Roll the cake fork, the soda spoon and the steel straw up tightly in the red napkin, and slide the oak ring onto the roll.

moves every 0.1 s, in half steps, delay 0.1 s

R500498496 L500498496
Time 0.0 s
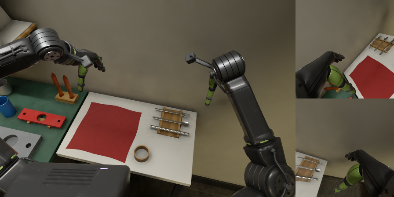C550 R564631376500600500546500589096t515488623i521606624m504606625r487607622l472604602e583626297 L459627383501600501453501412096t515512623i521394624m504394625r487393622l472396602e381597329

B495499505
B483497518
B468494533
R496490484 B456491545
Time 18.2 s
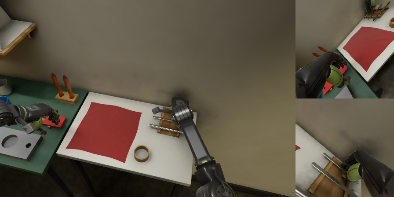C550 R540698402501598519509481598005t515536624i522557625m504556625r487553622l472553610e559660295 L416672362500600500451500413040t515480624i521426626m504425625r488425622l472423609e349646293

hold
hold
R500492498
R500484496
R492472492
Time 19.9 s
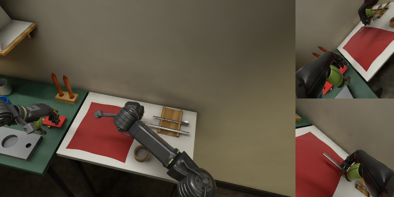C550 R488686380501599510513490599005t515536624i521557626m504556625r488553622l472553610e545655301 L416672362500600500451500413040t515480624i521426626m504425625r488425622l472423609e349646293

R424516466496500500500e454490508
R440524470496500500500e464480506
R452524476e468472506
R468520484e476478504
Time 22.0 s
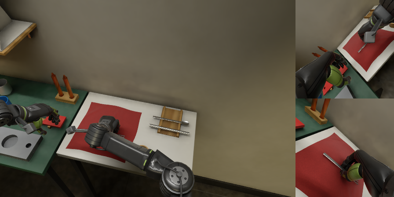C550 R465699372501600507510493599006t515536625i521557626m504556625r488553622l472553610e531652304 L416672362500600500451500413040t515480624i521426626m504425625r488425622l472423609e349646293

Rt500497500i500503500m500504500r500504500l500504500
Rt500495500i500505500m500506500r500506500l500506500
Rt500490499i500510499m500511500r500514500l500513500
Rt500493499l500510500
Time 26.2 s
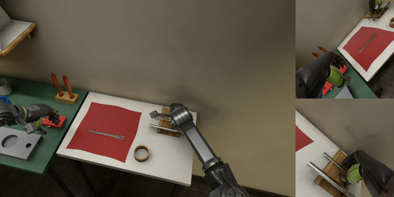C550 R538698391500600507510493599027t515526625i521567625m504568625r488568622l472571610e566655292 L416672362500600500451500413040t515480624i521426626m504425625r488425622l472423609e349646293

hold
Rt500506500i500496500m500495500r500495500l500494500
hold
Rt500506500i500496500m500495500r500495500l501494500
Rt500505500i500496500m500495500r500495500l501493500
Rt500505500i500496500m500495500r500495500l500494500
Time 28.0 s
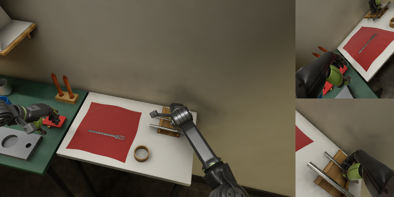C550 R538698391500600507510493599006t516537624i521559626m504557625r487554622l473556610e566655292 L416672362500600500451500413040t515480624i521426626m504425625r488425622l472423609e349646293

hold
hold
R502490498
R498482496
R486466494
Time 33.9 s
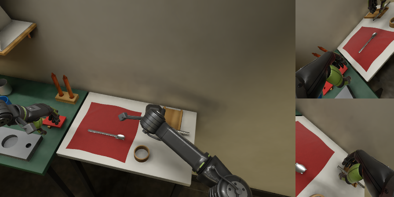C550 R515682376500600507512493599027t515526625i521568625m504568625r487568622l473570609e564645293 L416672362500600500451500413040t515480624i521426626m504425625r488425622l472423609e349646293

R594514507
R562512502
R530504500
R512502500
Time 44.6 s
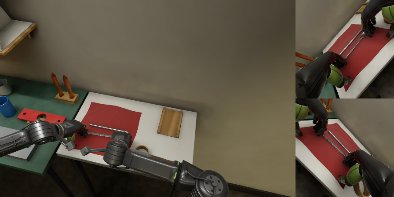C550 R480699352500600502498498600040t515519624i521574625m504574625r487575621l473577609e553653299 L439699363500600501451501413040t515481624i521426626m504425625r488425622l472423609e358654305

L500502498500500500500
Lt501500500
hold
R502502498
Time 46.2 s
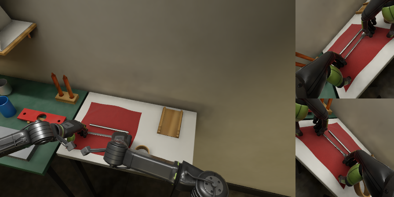C550 R480699352500600501498499600040t515519624i521574625m504574625r487575621l473577609e553653299 L439699363500600501451501413040t515481624i521425625m504425625r488426622l472424609e358654305

L502502498t501489499i500505500m500503500
Lt500494499r500502500l500502500
Rt501502500i500499500m500498500r500499500l500498500 Li500503500m500503500r500503500l500503500
Rt500506500i500495500m500495500r500495500l500494500 Lt500489497i500508498m500506499r500504500l500504500
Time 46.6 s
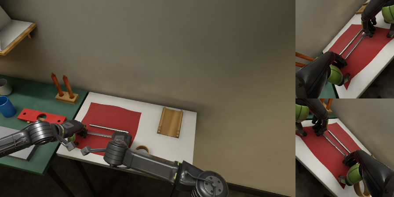C550 R480699352500600501498499600040t515519625i521574625m504574625r487575621l473577609e553653299 L439699363501600501451502413026t516470623i521429625m504428625r488430622l472428609e358654305

Rm500495500 Lt502476491i499515496m500509498
Rt500506500i500495500m500495500r500495500l500495500 Lt499503502i500503501m500504501r500505500l500505500
Rt500506500i500495500m500495500r500495500l500495500 Lt499509504i500498502m500502501r500505500l500505500
Rt500506500i500495500m500495500r500495500l500495500 Lt499511506i501498503m500502502r500505500l500505500
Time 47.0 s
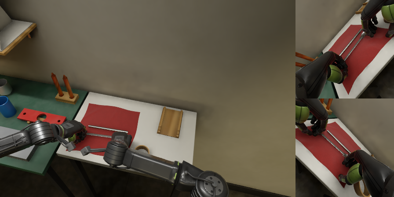C550 R480699352500600501498499600032t515522625i521569625m504569625r487570621l472571609e553653299 L439699363500600501451501413002t516455619i520440623m504436624r488435622l472433609e358654305

Rt501507500i500495500m500494500r500495500l500495500 Li500502501m500503501r500505500l500505500
Rt501507500i500495500m500494500r500495500l500495500 Lt500498501i500504501m500504501r500505500l500505500
Rt501507499i500495500m500494500r500495500l500495500 Lt500496500i500505500m500505500r500505500l500505500
Rt500507499i500495500m500494500r500495500l500495500 Lt500495500i500506500m500506500r500505500l500505500
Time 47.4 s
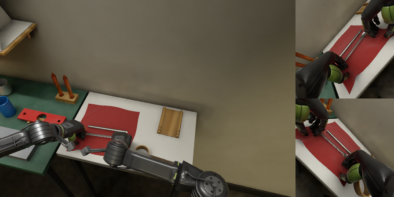C550 R480699352500600501498499600019t515528625i521563625m504562626r487563621l472564609e553653299 L439698363501600502451502413012t515466625i521439626m504438626r488441622l472439609e358654305

Rt500506500i500495500m500494500r500495500l500495500 Lt500494500i500506500m500506500r500505500l501505500
Ri500494500m500494500r500495500l500495500 Lt500495500i500506500m500506500r500506500l501505500
Rt500504500i500494500m500494500r500495500l500495500 Lt500494499i500506499m500506499r500506500l500505500
Rt501506500i500494500m500494500r500495500l500495500 Lt500493499i500507498m500506499r500505500l500505500
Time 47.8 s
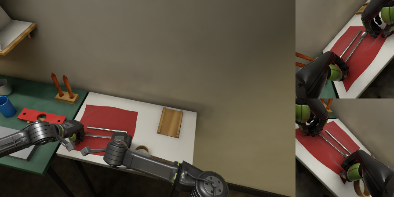C550 R480699352500600501498499600006t514535625i521557626m504554626r487557622l472558609e553653299 L439698363501600501451501413000t515461625i521446626m504445626r488448622l473446609e358654305

Rt501506499i500494499m500494499r500495500l501495500 Lm500506500l500504500
Rt501506499i500493498r500495500l501495500 Lt500494499m500505500
Rt501505500i500497499m500498499r500495500l500496500 Lt501489496i499504498m500502498
Rt502519493i499490496m501495497r500496500 Lt503473488i498513494m500506496
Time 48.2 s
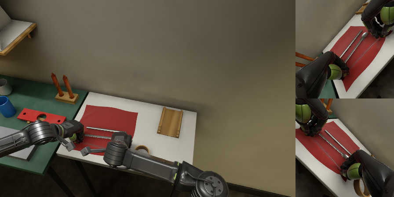C550 R480699352500600501498499600000t515538625i521551626m503549626r487551622l472552609e553653299 L439698363501600501451501413000t515460626i521450625m504451626r488453622l472451609e358654305

Rt504534484i498482492m502490495 Lt505460478i498520490m501510494
Rt506542475i497476488m502487493 Lt506459475i499524488m501512493
hold
Lt506463477
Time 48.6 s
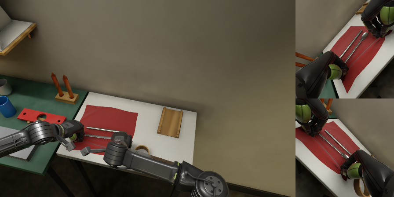C550 R480699352500600502498498600000t515540625i520551626m506549626r487547622l472549609e553653299 L439698363500600501451501413000t515454624i520448626m505452625r488453622l472451609e358654305

Ri497476488 Lm498510494
R502504496 L502500496
R502500494 L500496494
R502496494t507540476 L500490492m502507496
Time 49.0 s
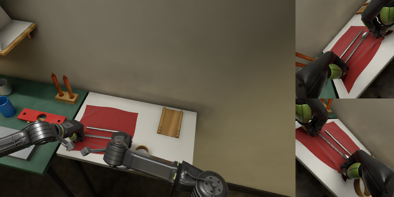C550 R480699352500600502498498600000t514542624i522550626m503548625r487547622l472549609e553653299 L439698363501600501451501413000t513451622i521448626m503455623r488453622l472451609e358654305

R502492492 L500486490
R500488492 L500488492t507467479i497526487e498490498
R500488494t507540476i496476487
R500490496
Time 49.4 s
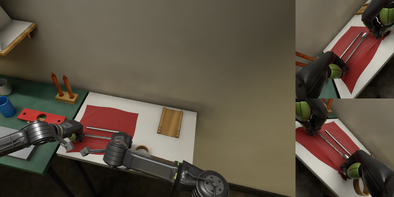C550 R480698351500600501498499600000t514543624i522550626m503548626r487547622l472549609e553653299 L438697362500600501451501413000t514450622i522447626m503455623r488453622l472451609e358653305

L502498498
R502498498i496475487 Lt501507502i499502499m501495502r500496500l500496500
R502500498
Lt501504501i499504499
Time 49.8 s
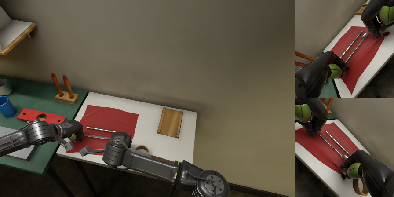C550 R480697351500600501498499600000t514544624i522551626m503549626r487547622l472549609e553652299 L438697362500600501451501413000t514450622i522447626m503454623r488452622l472451609e358653305

Lt503480490i498517493m501502499
Lt503476487i497520491m500503498
Lt502484492i497515494m500501499
Lt501489494i496510496
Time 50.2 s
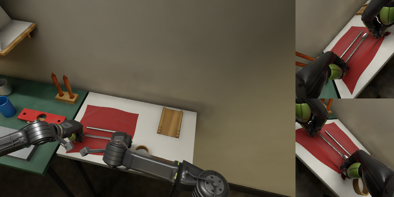C550 R480698351500600501498499600000t514544624i522551626m503549626r487547622l472549609e553652299 L438697362500600501451501413000t515450622i525449626m504454623r488449622l472447609e358653305

Lt500494497i497507498m500499501
Lt500500499i498505499m499498502
Lt499505500i499503499m499496502
Lt499506501i499501500
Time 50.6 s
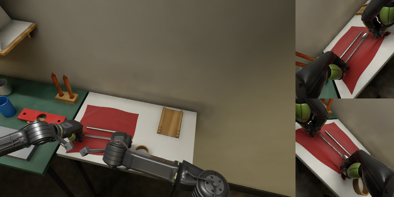C550 R480698351500600501498499600000t514544624i522551626m503549626r487547622l472549609e553652299 L438697362500600501451501413000t515453622i523448626m504454623r488449622l472447609e358653305

Lt499503500i500501500
Lt499501500i500502500m499496502
L500496496t498506501i500498501m498492503r500497500l500497501
L500496494t498517502i501488502m499484503r500492500l499488501
L500494492502500500500t498527502i500479501m498475503r500481500l500480500
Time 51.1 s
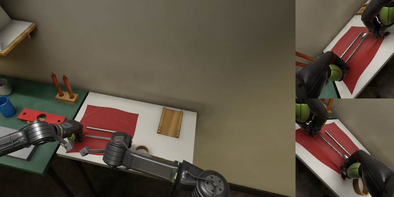C550 R480698351500600501498499600000t514544624i522551626m503549626r487547622l472549609e553652299 L438697362500600501451501413000t515454621i524447627m503452624r488448622l472447609e358653305

L498492490504500500500t500524501i500480501m500480501r500484500l500482499
L498492488t501514500i499485499m501487499r500491499l501490499
L498494486502500500500t501505500i498494498r500493500l501494499
L500496488i498499498
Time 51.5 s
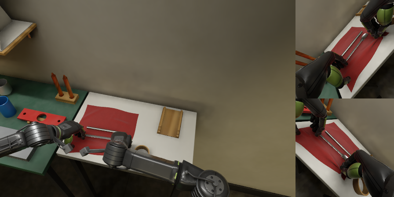C550 R480698351500600501498499600000t514544624i522551626m503549626r487547622l472549609e553652299 L438696360500600503451503413040t514481623i523425628m502427626r487431622l472426609e356652303

L500498492l500498500
L500498494i500501499m501500500r500498500
Lt501499501
Li500501500m501501500
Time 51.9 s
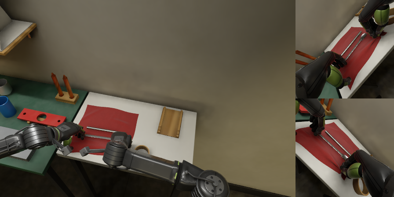C550 R480698351500600501498499600000t514544624i522551626m503549626r487547622l472549609e553652299 L437696359501600503451503413042t514482623i521425626m503425625r487426622l472423609e356652302

Lt501499501
L502500498
L502502498
L502508498
L500514498
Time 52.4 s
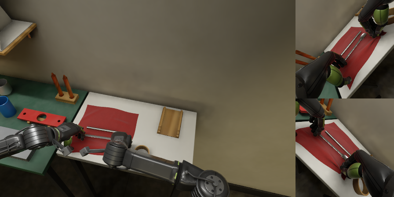C550 R480698351500600501498499600000t514544624i522551626m503549626r487547622l472549609e553652299 L437696358501600503451503413040t515481625i522426626m504426625r487425622l472423609e356652302

L500514498
L502508498
L502506498
hold
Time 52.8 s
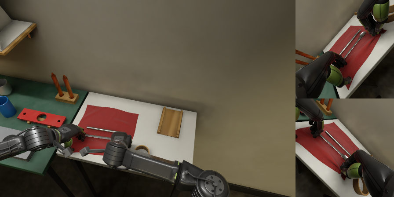C550 R480698351500600501498499600000t514544624i522551626m503549626r487547622l472549609e553652299 L437698359501600503451503413040t515481625i522426626m504426625r487425622l472423609e356653302

Lt501499500
hold
hold
Lt501498500
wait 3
Lt501497500
hold
Lt501497499
hold
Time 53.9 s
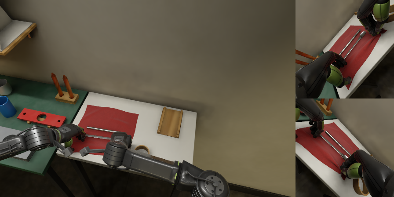C550 R480698351500600501498499600000t514544624i522551626m503549626r487547622l472549609e553652299 L437699359500600503451503413040t515481624i522426626m504426625r487425622l472423609e356653302

hold
Li499500499
hold
Lt500499501
hold
Lt500500501
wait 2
Lt501501500
hold
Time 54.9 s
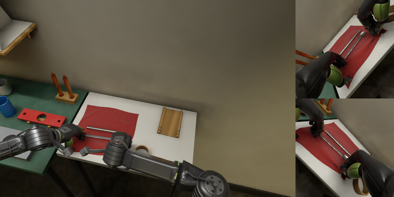C550 R480698351500600501498499600000t514544624i522551626m503549626r487547622l472549609e553652299 L437698359500600503451503413039t515480625i521426625m504426625r487425622l472423609e356653302

hold
Lt500502501
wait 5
Lt500503500
hold
hold
hold
Lt500503500
hold
hold
hold
hold
Lt500503501
hold
hold
Lt500504501
hold
hold
Lt500504500
hold
Lt500497500i500503500m500505500r500505500l500505500
Lt500496500
Li500504500m500505500r500506500l500505500
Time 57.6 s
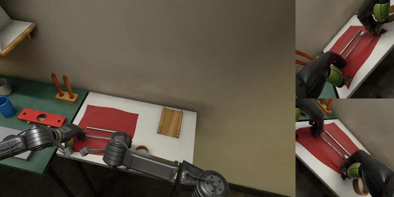C550 R480698351500600501498499600000t514544624i522551626m503549626r487547622l472549609e553652299 L437698359501600503451503413037t515480624i521427625m504429625r487428622l472426609e356653302

Lt500495500i500503501m500505500r500506500l500505500
Li500504501m500505500r500506500l500505500
Lt500495500i500504500m500505500r500506500l500505500
Lt500494500i500507500m500505500r500506500l500505500
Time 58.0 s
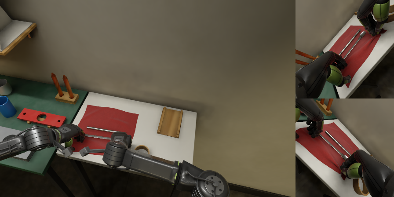C550 R480698351500600501498499600000t514544624i522551626m503549626r487547622l472549609e553652299 L437698359500600503451503413029t515477625i521432626m504435625r487435622l472432609e356653302

Lt500494500i500506500m500505500r500506500l500505500
Lt500494500i500506500m500505500r500506500l500505500
Lt500493500i500507500m500505500r500506500l501505500
Lt501492500i500506500m500505500r500506500l501505500
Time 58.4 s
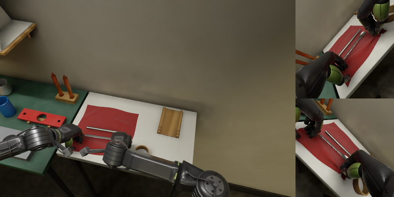C550 R480698351500600501498499600000t514544624i522551626m503549626r487547622l472549609e553652299 L437698359500600503451503413019t514474625i521439626m504441626r487443622l472439609e356653302

Lt501492500i500507500m500506500r500506500l500505500
Lt501491499i500507499m500506499r500506500l500505500
Lt501491499i500507499m500506500r500506499l500505500
Lt500491499i501506499m500505500l500505500
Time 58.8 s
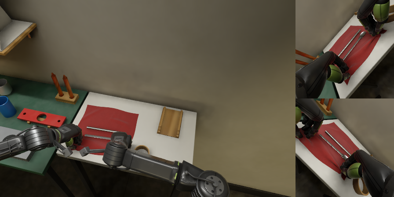C550 R480698351500600501498499600000t514544624i522551626m503549626r487547622l472549609e553652299 L437698359500600503451503413002t515466625i521449625m504449625r487451622l472446609e356653302

Lt500493499i500505499m500505500l500505500
Lt500493500
Lt500492499
Lt501490497i500505498m500503498
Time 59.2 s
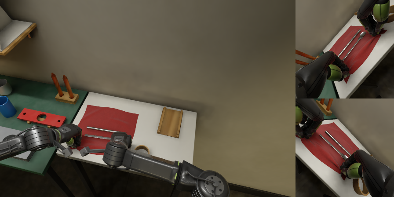C550 R480698351500600501498499600000t514544624i522551626m503549626r487547622l472549609e553652299 L437698359501600503451503413000t514463626i521451625m504452626r487453621l472450609e356653302

Lt503474489i499513494m501508496
Lt506460478i497520489m501512493
Lt506459475i496519489m501513492
Li495517491
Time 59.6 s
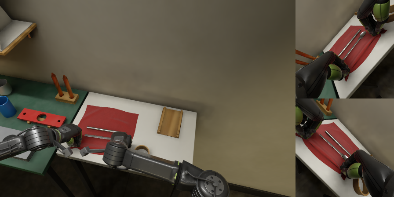C550 R480698351500600501498499600000t514544624i522551626m503549626r487547622l472549609e553652299 L437699359501600503451503413000t515457624i523456623m505452625r487453621l472451609e356653302

Lt506462477i496519490
L500502496500500500500m501513493
L500498494
L500494494
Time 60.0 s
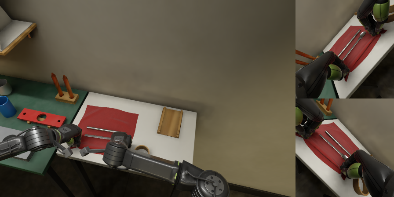C550 R480698351500600501498499600000t514544624i522551626m503549626r487547622l472549609e553652299 L437699359501600504451504413000t513456623i521455624m504452625r487453621l472451609e356653302

L500488494i497519489
L500486494
hold
hold
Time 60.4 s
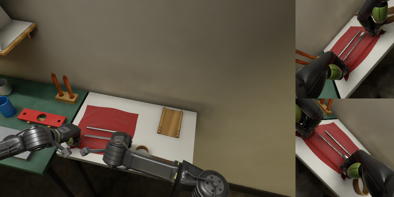C550 R480698351500600501498499600000t514544624i522551626m503549626r487547622l472549609e553652299 L437697358501600503451503413000t513453622i521455624m503450627r487453621l472451609e355653302

L502496498
hold
hold
hold
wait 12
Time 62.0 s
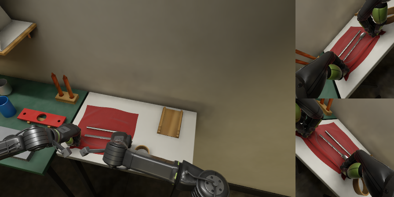C550 R480698351500600501498499600000t514544624i522551626m503549626r487547622l472549609e553652299 L437697358501600503451503413000t513453622i521455624m503450627r487453621l472451609e355653302

hold
hold
hold
hold
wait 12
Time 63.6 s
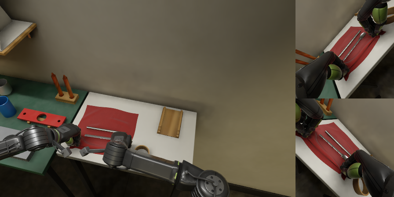C550 R480698351500600501498499600000t514544624i522551626m503549626r487547622l472549609e553652299 L437697358501600503451503413000t513453622i521455624m503450627r487453621l472451609e355653302

hold
hold
hold
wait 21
R498498490 L500498490
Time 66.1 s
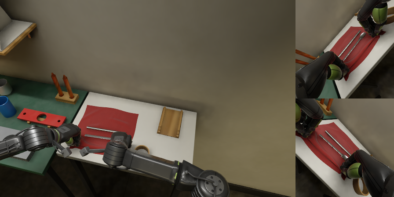C550 R480698351500600501498499600000t514544624i522551626m503549626r487547622l472549609e553652299 L437697358501600503451503413000t513453622i521455624m503450627r487453621l472451609e355653302

R496498480 L498498482
R494496468 L494496470
R494496460 L492496464
R492498456 L492498460
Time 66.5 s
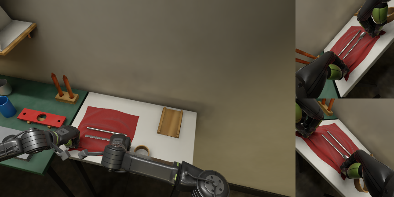C550 R479698347500600501498499600000t514544624i522551626m503549626r487547622l472549609e554652299 L436697355501600504451503413000t513453622i521455624m503450627r487453621l472451609e354653300

R490498458 L494498460
R490498458 L494498460
R490496458 L492498462
R490496458 L492496462
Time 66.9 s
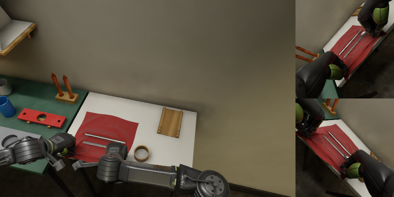C550 R476698338500600502498498600000t514544624i522552626m503549626r487547622l472549609e553652299 L434697346501600504451503413000t513453622i521455624m503450627r487453621l472451609e350652295

R490496458 L494496462498500500500
R494496462 L496494466
R496492470 L496492474
R500486488t506538477 L500484490
